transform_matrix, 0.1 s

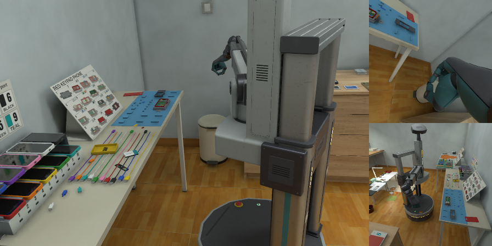R 489 -523 887, 0 -1 -100, 99 -11 0, 0, tips 18 38 105, 19 55 103, 7 33 73, -8 29 66, -17 30 59. Base. Camera -414 1137 1405, 53 -74 -40, -83 -56 -7
matrix: 0.113 0.994 -0.003 0.489 0.994 -0.113 -0.013 -0.523 -0.014 -0.001 -1.000 0.887; gripper: 0.000; thumb: 0.018 0.038 0.105; index: 0.019 0.055 0.103; middle: 0.007 0.033 0.073; ring: -0.008 0.029 0.066; little: -0.017 0.030 0.059
base: 0.000 0.000 0.000

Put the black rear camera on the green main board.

matrix: 0.113 0.994 -0.001 0.488 0.993 -0.113 -0.014 -0.523 -0.014 0.001 -1.000 0.887; thumb: 0.018 0.043 0.102; index: 0.020 0.052 0.101; ring: -0.008 0.029 0.064; little: -0.017 0.031 0.060
base: 0.001 -0.004 0.118
